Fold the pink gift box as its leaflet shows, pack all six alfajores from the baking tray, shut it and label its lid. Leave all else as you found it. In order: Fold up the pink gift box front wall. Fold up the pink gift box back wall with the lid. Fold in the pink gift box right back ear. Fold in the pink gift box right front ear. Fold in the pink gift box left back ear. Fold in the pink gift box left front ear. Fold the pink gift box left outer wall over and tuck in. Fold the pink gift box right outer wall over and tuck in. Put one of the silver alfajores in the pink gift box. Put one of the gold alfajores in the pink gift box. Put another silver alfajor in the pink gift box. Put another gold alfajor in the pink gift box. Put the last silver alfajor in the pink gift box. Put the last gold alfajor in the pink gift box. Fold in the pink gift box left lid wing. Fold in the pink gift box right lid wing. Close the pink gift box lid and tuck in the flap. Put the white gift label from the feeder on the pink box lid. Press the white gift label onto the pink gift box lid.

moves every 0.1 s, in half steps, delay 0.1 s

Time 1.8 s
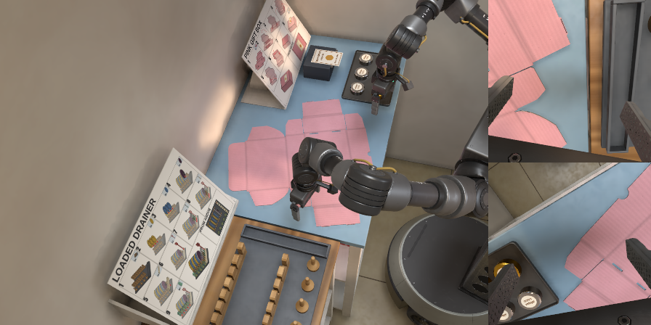C556 R573842535500600500442500419110e617764576 L501849442500600500442500419110e533750396

hold
R500494500 L500494500
R500482500e500482500 L500480500e500482500
R500464500e500464500 L500464500e500464500
R502448500e502450500 L502448500e502450500
R502446500e502450499 L502448499e502452499
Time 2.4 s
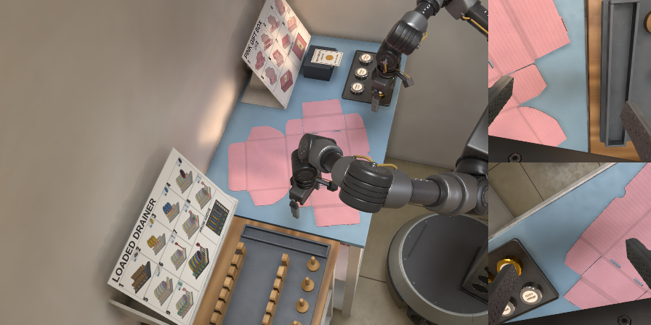C556 R573836535500600500442500419110e617760576 L501844442500600500442500419110e534746396

R500448500e502452499 L500448500e502452499
R500456500e500456500 L500454500e500456500
R500464500e498460501 L500462500e498458501
R500476500e497470503 L500476500e494468500
hold
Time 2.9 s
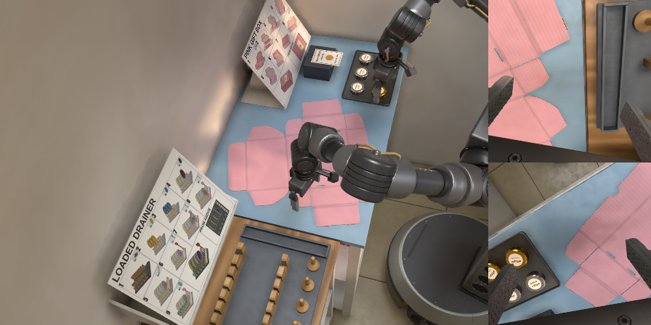C556 R573824535500600500442500419110e617746576 L501832442500600500442500419110e534733396

hold
L500500500
hold
hold
hold
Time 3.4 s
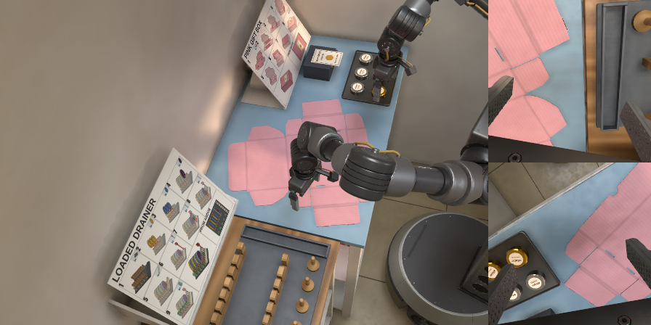C556 R573824535500600500442500419110e617746576 L501832442500600500442500419110e533733396

B500500493
B500500480
R501498502 L501500502 B500500463
L502498507 B500500448
R505500505 B500500436
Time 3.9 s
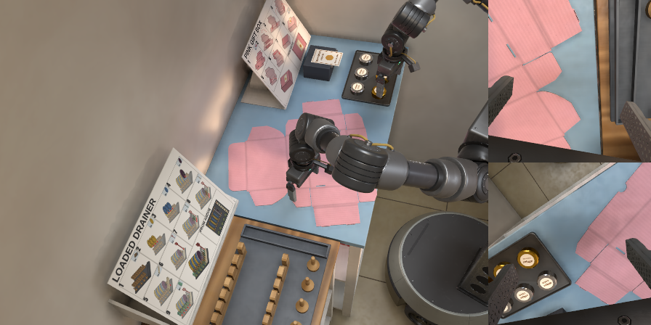C556 R578824540500600500436500423110e623746578 L500832453500600500436500423110e530733402

B500500430
L501498502 B500500426
B500500428
B500500430
B500500438
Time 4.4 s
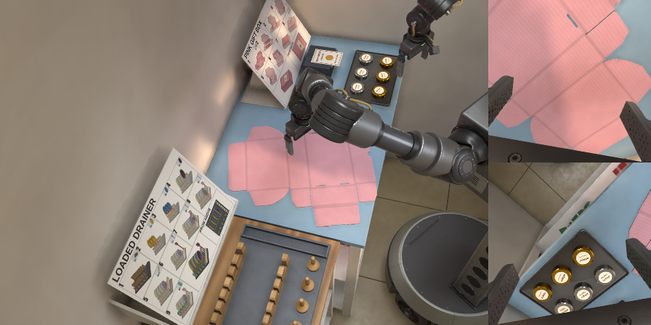C556 R604824560500600500418500443110e660746584 L505832498500600500418500443110e519732444

B500500451
L499500498 B500500465
L497500495 B500500482
R497498497 B495500494
L498502493 B482500500
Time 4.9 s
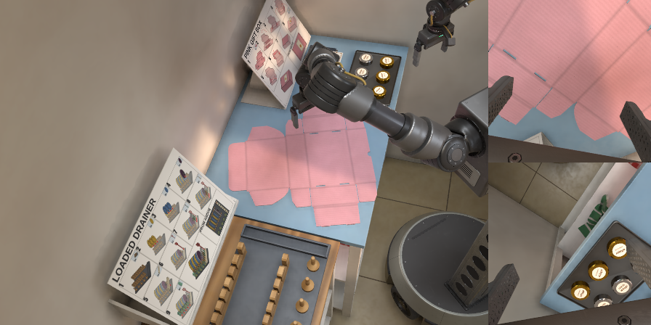C556 R616824565500600500412500453110e673746583 L510832515500600500412500453110e518732459

R499498496 L500500494 B465500501
B453500500
B450500500
B455500500
B467500500
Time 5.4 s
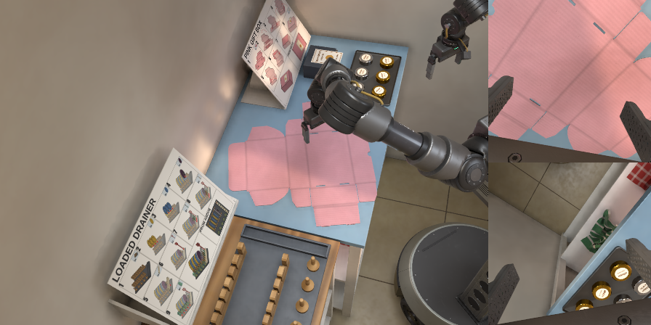C556 R625824547500600500412500453110e681746568 L519831496500600500412500453110e526732443

hold
B497500506
B501500516
B500500529
R500496490 L500496490 B500500541
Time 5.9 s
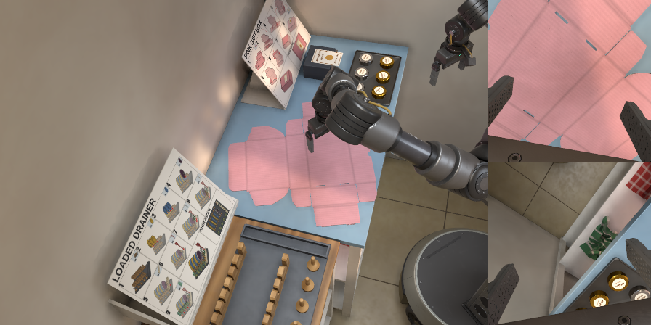C556 R623825542500600499414500449110e680746561 L520832487500600500414500449110e531732430

L501496488 B500500553
B500500562
B500500569
L498502501 B500500575
R500498498 B500500578
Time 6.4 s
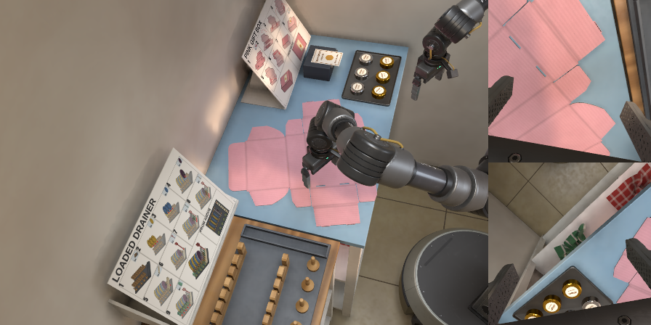C556 R604824529500600500425500433110e659746560 L513832455500600500425500433110e534732406

L503498495 B500500582
L503498497 B500500583
B500500580
B500500578
B500500571
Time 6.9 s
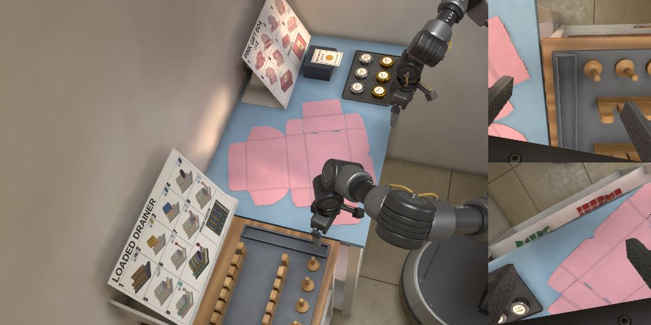C556 R578824503500600500450500413110e618746549 L515832403500600500450500413110e552733361

B500500565
B500500557
L500498502 B500500546
B500500535
R501500504 B500500524
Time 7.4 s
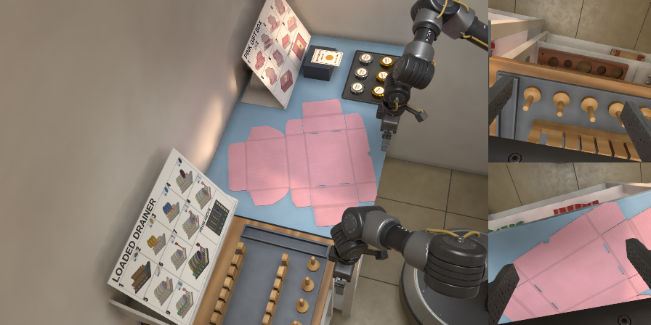C556 R567824484500600500467500405110e598746536 L525832375500600500467500405110e569732340

L501500504 B500500512
R501500504 L500500506
hold
hold
hold
